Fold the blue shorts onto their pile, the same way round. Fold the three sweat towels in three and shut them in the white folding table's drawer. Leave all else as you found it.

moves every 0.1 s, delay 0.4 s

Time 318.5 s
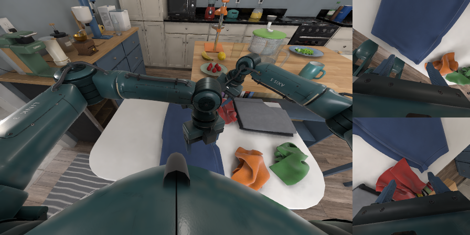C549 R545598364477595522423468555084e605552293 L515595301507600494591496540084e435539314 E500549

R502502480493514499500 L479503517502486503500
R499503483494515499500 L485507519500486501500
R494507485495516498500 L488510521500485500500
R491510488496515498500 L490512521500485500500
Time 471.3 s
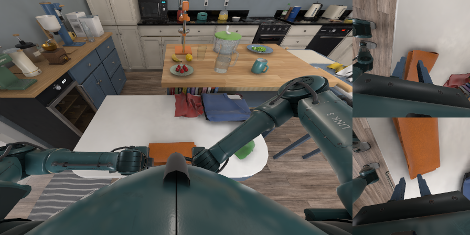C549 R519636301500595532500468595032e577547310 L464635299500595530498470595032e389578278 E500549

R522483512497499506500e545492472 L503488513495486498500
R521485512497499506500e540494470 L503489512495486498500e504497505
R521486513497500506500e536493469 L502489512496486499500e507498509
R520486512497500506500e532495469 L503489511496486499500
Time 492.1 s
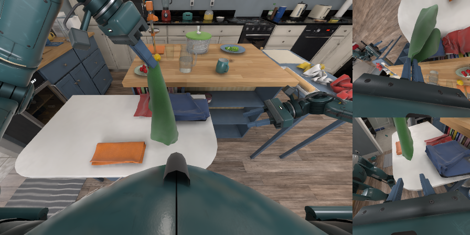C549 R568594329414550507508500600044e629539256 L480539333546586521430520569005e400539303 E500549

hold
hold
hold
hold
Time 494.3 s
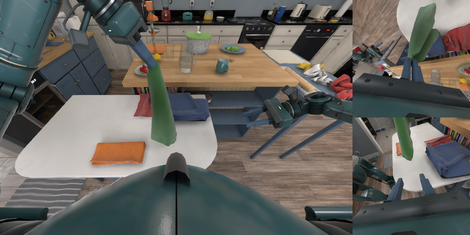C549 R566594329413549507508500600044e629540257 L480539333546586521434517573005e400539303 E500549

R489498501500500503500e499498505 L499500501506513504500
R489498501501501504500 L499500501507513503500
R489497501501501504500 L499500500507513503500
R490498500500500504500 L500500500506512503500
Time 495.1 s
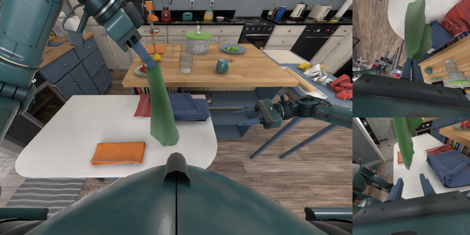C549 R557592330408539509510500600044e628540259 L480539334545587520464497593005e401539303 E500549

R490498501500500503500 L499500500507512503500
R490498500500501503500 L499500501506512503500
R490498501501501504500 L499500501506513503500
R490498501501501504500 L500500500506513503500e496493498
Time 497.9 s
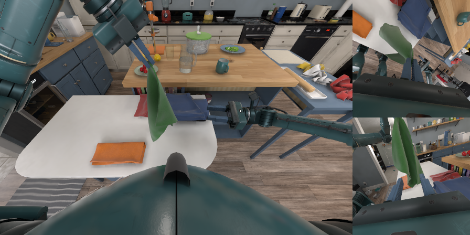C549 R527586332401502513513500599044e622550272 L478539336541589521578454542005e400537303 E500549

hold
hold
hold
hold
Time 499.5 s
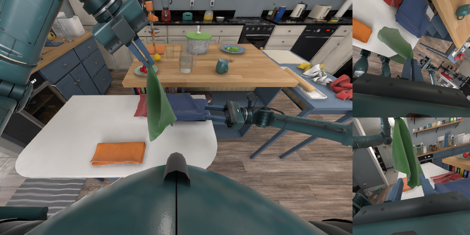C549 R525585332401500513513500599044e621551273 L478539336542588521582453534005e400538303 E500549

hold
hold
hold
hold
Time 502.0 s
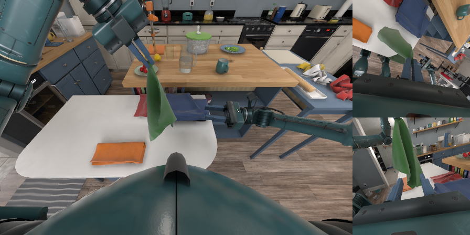C549 R525585332401500514514500599044e621551272 L478539336541589521581454535005e400538303 E500549

R498500499500503499500 L500500500494488497500
R499499499500503499500 L500499500494488497500
R499499500500503500500 L500499500494488497500
R499499500500503500500 L500500500495489497500
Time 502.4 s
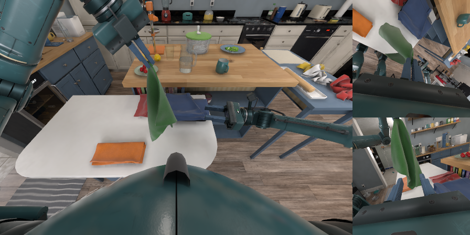C549 R525585332401500517517500599044e622552271 L478539336541589521574454549005e400537303 E500549

R499500499 L500500500495488497500
R499500499500502500500 L500500500494488497500
R498500499500503500500 L500500500494488498500
R498499499500503499500 L500500500494488498500
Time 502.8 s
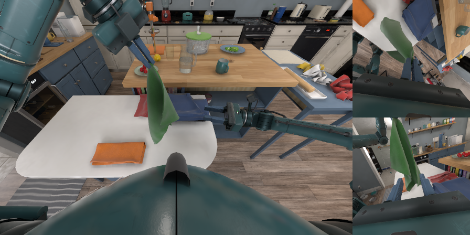C549 R524585332402501521521500598044e622552270 L478540336541589521564455563005e400537303 E500549

R499499499500503499500 L500499500495488497500
R499499500500503500500 L500499500495489497500
R499500500499503500500 L500500500495489497500
R498500499499503500500 L500500500494488497500
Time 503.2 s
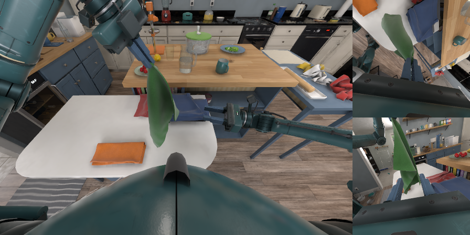C549 R523585331403501525525500597044e623552268 L478540336541589521548460578005e400537303 E500549

R499500499500503499500 L500500500494488497500
R499499499500503499500 L499500500494488497500
R499499500 L500500500495488497500
R498500499500502500500 L500500500495488497500
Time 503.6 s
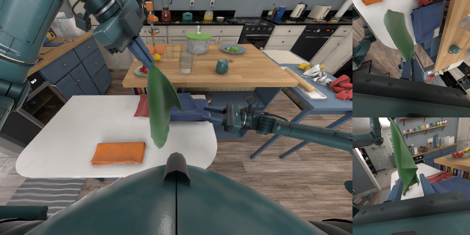C549 R523585331404502529529501596044e624552267 L478540336541589521533464587005e400537303 E500549

R498500499500503500500 L500500500494488497500
R499499499500503500500 L500500500494489497500
R499499500500503500500 L500500500494489498500
R499500500500503499500 L500500500495488498500
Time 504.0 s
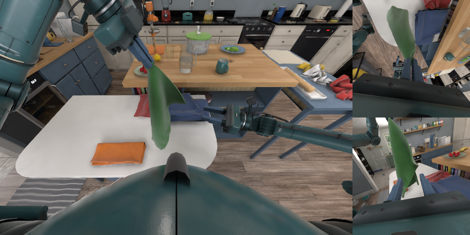C549 R523585331405503532532500595044e624552266 L478540336541589521518469593005e400537303 E500549

R499500499500503499500 L500500500495488497500
R499499499500503500500 L500500500495488497500
R498499499500503500500 L500500500494488497500
R498499499500502500500 L500499500494488497500
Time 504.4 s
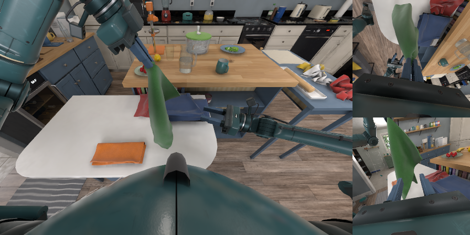C549 R522585331407503536536500593044e625553265 L478540336541589521499478598005e400536303 E500549

R499500499500503499500 L500499500494489497500
R499500499500503499500 L500500500495489497500
R499500499500503500500 L500500500495488497500
R499499500500502500500 L500500500494488497500
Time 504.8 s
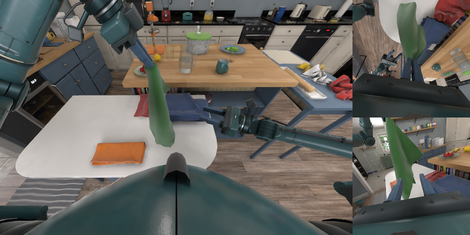C549 R521584330408504540540500592044e625555263 L478540336541589521481486597005e400536303 E500549

R499500500499502500500 L500500500495490498500
R499499500500502500500 L500500500496492498500
R499500499500502500500 L500500500497493499500
L499500500498495499500
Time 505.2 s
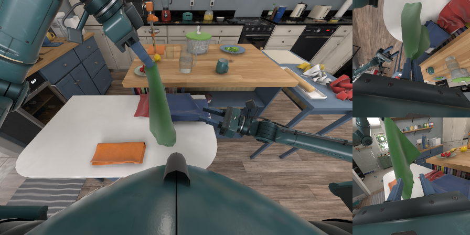C549 R521584330410505544544500590044e625556262 L478540336541588521464494593005e399536303 E500549

R500500500 L500500500
hold
hold
hold
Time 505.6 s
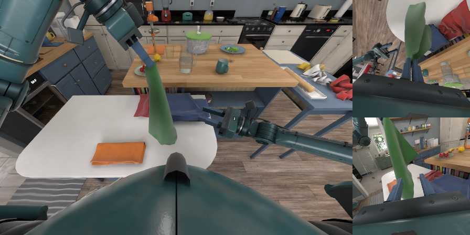C549 R520584330411505546546500589044e625557261 L478540336541589521455500589005e400536303 E500549

hold
hold
hold
hold
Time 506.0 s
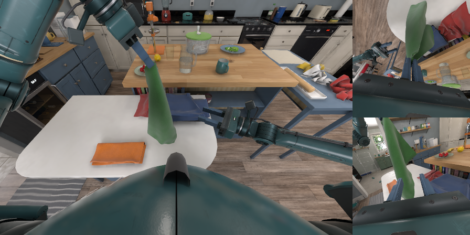C549 R520584330411505546546500589044e625557261 L478540336541589521453500588005e399536303 E500549

hold
hold
hold
hold
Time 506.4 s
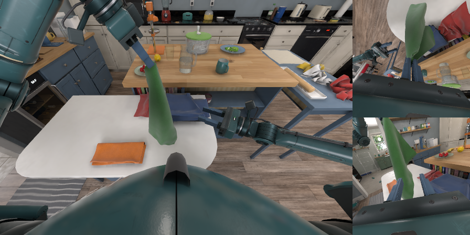C549 R520584330411505546546500589044e625557261 L478540336541589521453500588005e399536303 E500549

hold
hold
hold
hold
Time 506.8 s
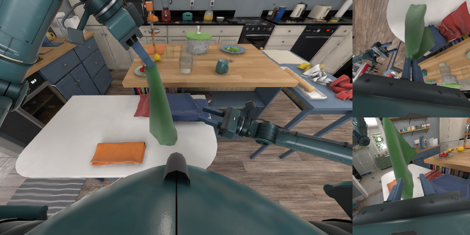C549 R520584330411505546546500589044e625557261 L478540336541589521453500588005e399536303 E500549

hold
hold
hold
hold
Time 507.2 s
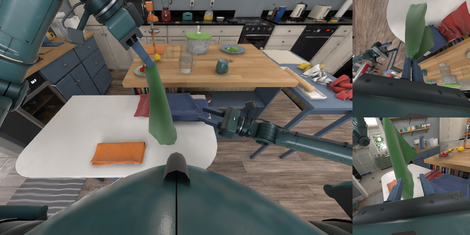C549 R520584330411505546546500589044e625557261 L478540336541589521453500588005e399536303 E500549

hold
hold
hold
hold
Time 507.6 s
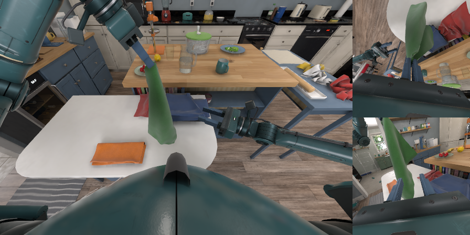C549 R520584330411505546546500589044e625557261 L478540336541589521453500588005e399536303 E500549

R500500501 L500500500500501500500
R500500502500499500500 L500500500501503500500
R500500502500498500500 L500500500502504501500
R500499503500497500500e500498504 L500500500503506502500e498497499
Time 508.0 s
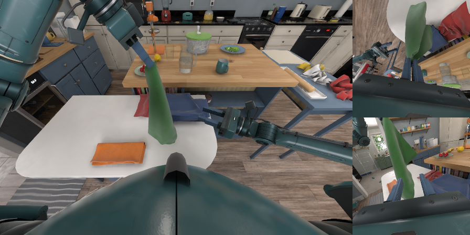C549 R520584330411505546546500589044e625557261 L478540336541589521453500588005e399536303 E500549

R500499503500496500500e499496507 L500500500503507502500
R501500504500496500500 L499499500503507502500
R501500505500496500500 L500499500503507501500
R500500504500496500500 L500500500504508501500
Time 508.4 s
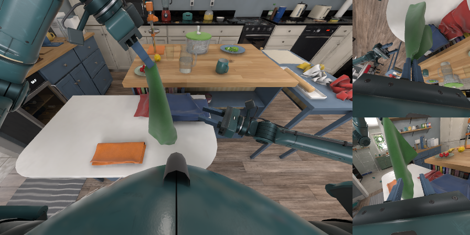C549 R520584331411505544545500590044e625556262 L478540336541589521458498591005e399536302 E500549

R500499504500497500500 L500500500504508502500
R500499504500497500500 L500500500504508502500
R501500504500496500500 L501500500504508502500
R501500504500496499500 L500500500504508502500
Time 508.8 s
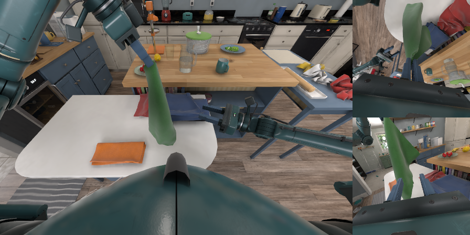C549 R521583332408505539539500592044e624554265 L478539336541589521467493594005e399535302 E500549

R501500504500496499500 L500500500504508502500
R500499504500496500500 L500500499504509502500
R500500504500496500500 L500500500504509502500
R500500504500497500500 L500500500504508502500
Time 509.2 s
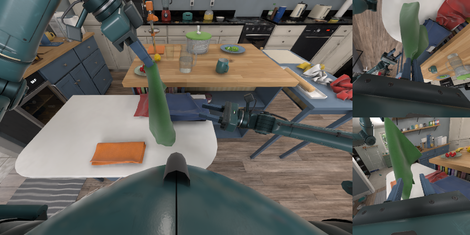C549 R521583334406505534534500594044e623552268 L478539336541589521479487597005e399535303 E500549

R501500504500497500500 L500500500504508502500
R501499504500496500500 L500500500504508502500
R501499504500496500500 L500500500503508502500
R500500504500496500500 L500500500503507502500
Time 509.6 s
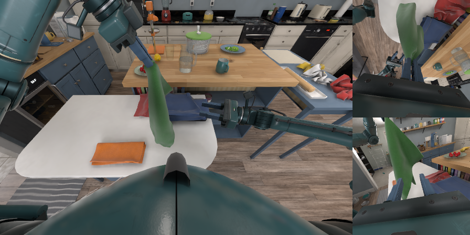C549 R521583336404506529529500596044e622551271 L478539336541589521491481598005e399536303 E500549

R500500503500497500500 L500500500503507502500
R501499503500498500500 L500500500503506501500
R500499502500498500500 L500499500502504501500
R500500502 L500500500502503501500
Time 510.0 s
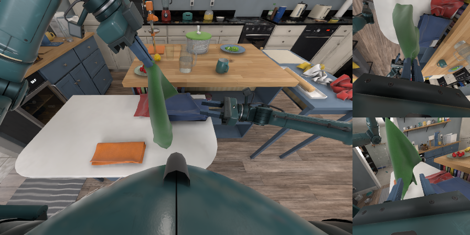C549 R521583337403505525525500597044e621550273 L478539336541589521501476597005e400536303 E500549

L500500500
hold
hold
hold
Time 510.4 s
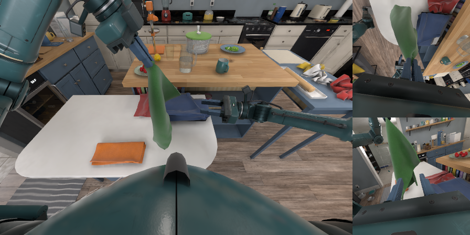C549 R521583338402505521521500598044e620550275 L478539336541589521510473596005e400536303 E500549

hold
hold
hold
hold
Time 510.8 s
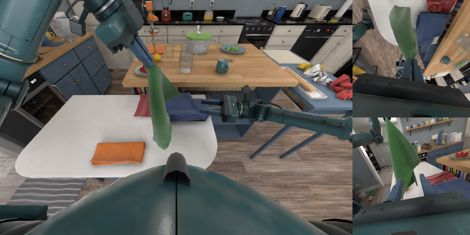C549 R521583339402505520520500598044e620550275 L478539336541589521511472595005e400536303 E500549

hold
hold
hold
hold
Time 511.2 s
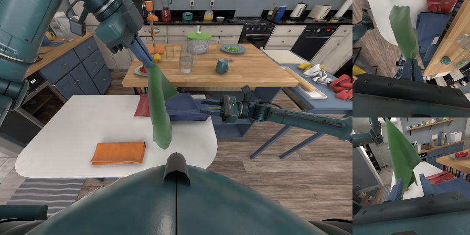C549 R521583339402505521521500598044e620550275 L478539336541589521511472595005e400536303 E500549

hold
R498499504500498500500
R496497508500495499500
R492495514500493498500
R490494517500491498500
R489492520500490497500
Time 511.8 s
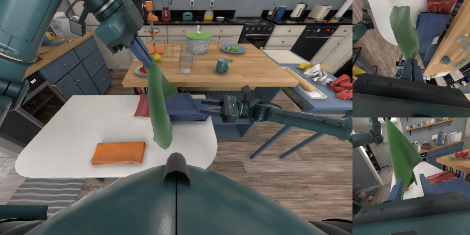C549 R521583339402505520520500598044e620550276 L478539336541589521511472595005e400536303 E500549

R489492521499490497500e476490531
R487493522499490497500
R486493521500489498500
R483495517500490498500
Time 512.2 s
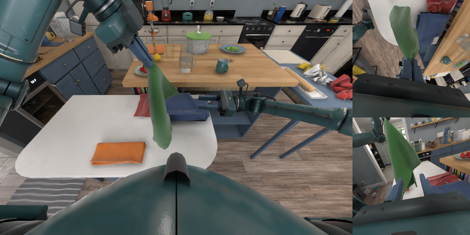C549 R519581344401507511511499599044e615549282 L478539336541589521511472595005e400536303 E500549

R481496513500490498500
R478499508500491498500
R475500505501492499500
R473502502501495499500
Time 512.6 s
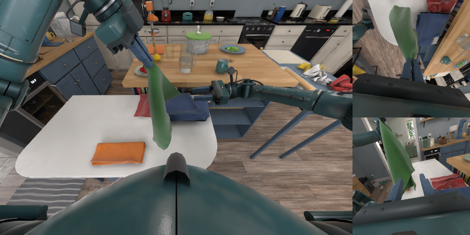C549 R513578354401511493493500600044e601546298 L478539336541589521511472595005e400536303 E500549

R473503499500498500500
R476503497e489500505
R480502496
R485501497
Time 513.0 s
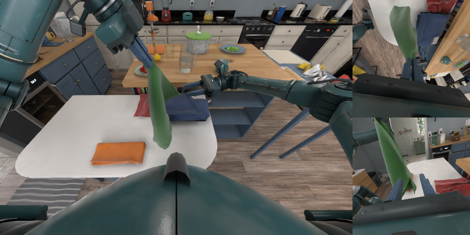C549 R505577357403514482482500598044e592546304 L478539336541589521511472595005e400536303 E500549

R490502498
R495501499
hold
hold
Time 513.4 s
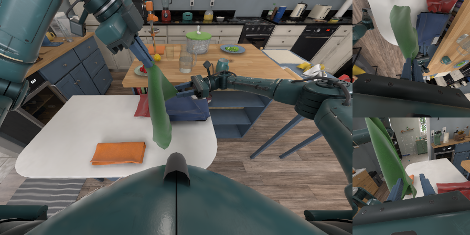C549 R493578356403514480480500598044e585547307 L478539336541589521511472595005e400536303 E500549

hold
R500500499500500500492
R500501499500500500482
R501501498
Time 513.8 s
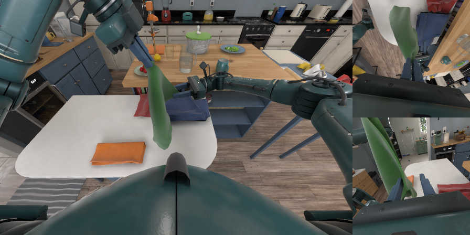C549 R492579355403514480480500598044e585547307 L478539336541589521511472595005e400536303 E500549

R501501498500500500486
hold
R500500499500500500492
R500500498
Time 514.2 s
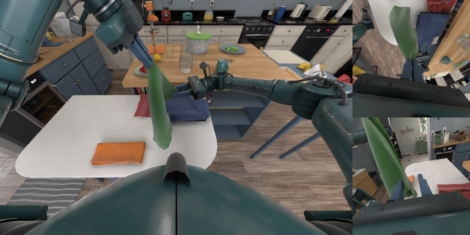C549 R492579355403514480480500598026e585547307 L478539336541589521511472595005e400536303 E500549

hold
R501499499
hold
R500500500500500500495
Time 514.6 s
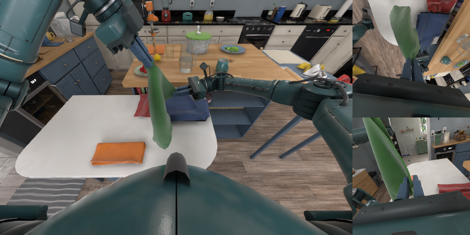C549 R492579354403514480480500598008e586547307 L478539336541589521511472595005e400536303 E500549

hold
hold
hold
hold
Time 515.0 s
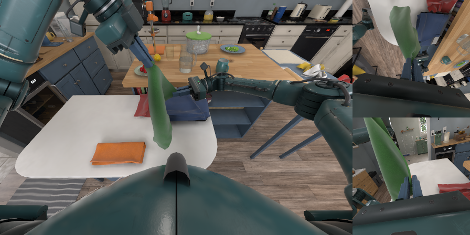C549 R492579354403514480480500598008e586547306 L478539336541589521511472595005e400536303 E500549

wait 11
R502499500500501500500 L499500501
R504498500500502500500 L498500501
R506497501500503501500 L497501502500499499500
R507497501500504501500 L497501503
R508497501500505501500 L496501504501499500500
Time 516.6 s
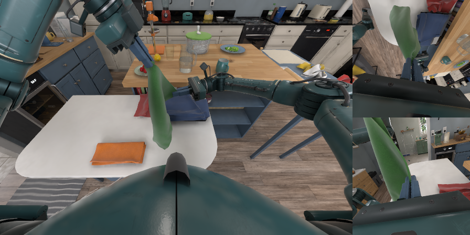C549 R492579354403514481481500598003e587547306 L478539336541589521511472595005e400536303 E500549

R509495501500505502500 L496501504501499500500
R509495501500505502500 L496502503501498500500
R509495501500505502500 L497503504
R508495501500505502500 L497503504500498499500
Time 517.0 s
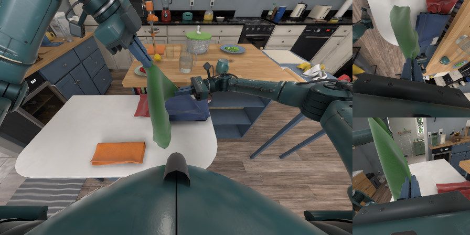C549 R494578354402513485485500599003e590547305 L476540337541588522510472596005e399537302 E500549

R509495501500505502500 L496503505
R508495501499505501500 L496502505501498500500
R508495501499505501500 L497502505
R508494501500505500500 L497503504501499500500
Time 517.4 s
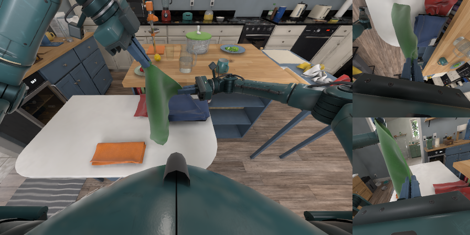C549 R498576354401510493493499600003e595547302 L475541339541588523507471595005e398537302 E500549

R508494500501505499500 L497503504501498499500
R508494501501505494500 L497503504
R507494501501504489500e508474496 L497503505500498500500
R507494501501504487500e507469497 L497503505500498500500
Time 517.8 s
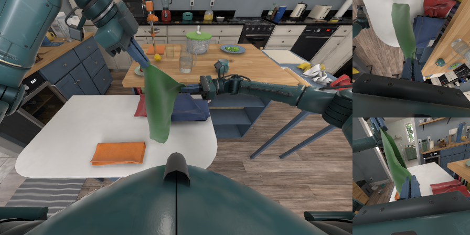C549 R502574355400508500500500600003e600547299 L473542341541588525505471595005e397538301 E500549

R507494500502504487500 L497504505
R507494500502504487500 L498504505501499499500
R506494500501503486500 L498504505501498499500
R506494500501503486500 L498503505
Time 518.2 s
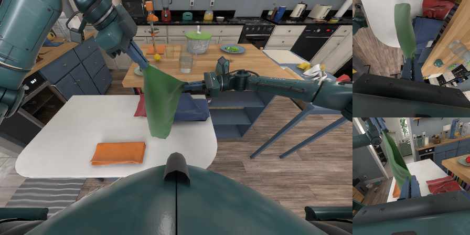C549 R505571355402519506506498600003e604541296 L472543343540588526502470596005e396539300 E500549

R506493500502504486500 L497504505501498500500
R506493500502504487500 L498504505501498500500
R506493500501504487500 L498504504501498499500
R506493500501503487500 L499504505500498499500
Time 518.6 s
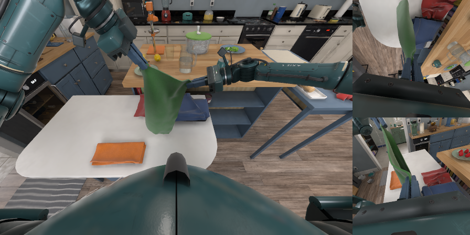C549 R508569355409539513511494599003e605526294 L471545345541587528499470595005e395541300 E500549

R506493500502503486500 L499504506
R506493500502503487500 L499505506501498500500
R506493499502503488500 L499505505501498500500
R505493499502502488500e489478494 L499504505501498499500
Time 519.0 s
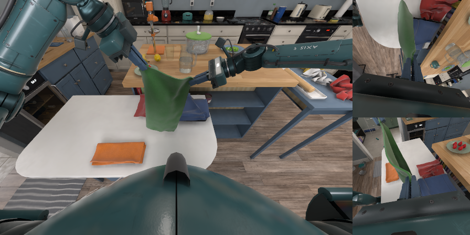C549 R510566355417553518515490598003e604516292 L470547346541586530497469595005e394541299 E500549

R505492500503502488500e491482494 L499504505501498499500
R505493500503502488500e490483494 L499505506
R505492500503502488500e489482494 L499505506500498500500
R505492500503502488500e489483495 L500505505500498500500
